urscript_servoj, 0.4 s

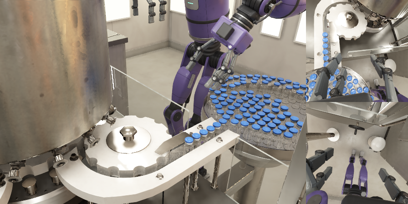R joints 103 37 -64 111 98 -97 97, 405 80 1167, 0 0 -100, 0 -100 0, 128. L joints 2 89 12 94 103 -58 7, 529 509 1105, 52 -25 -81, 4 -95 31, 80. Torso joints 523. Camera 1108 997 1443, -54 -67 -50, -78 63 0
servoj([1.8045, 0.6430, -1.1201, 1.9305, 1.7073, -1.7012, 1.6866]) # right
rq_move(0) # right
servoj([0.0325, 1.5530, 0.2129, 1.6346, 1.8050, -1.0072, 0.1252]) # left
rq_move(95) # left
set_torso([0.523])

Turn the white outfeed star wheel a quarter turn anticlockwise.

servoj([1.8038, 0.6436, -1.1195, 1.9304, 1.7087, -1.7010, 1.6863]) # right
servoj([0.4612, 1.5334, -0.1803, 1.5765, 1.5704, -0.9848, 0.3821]) # left
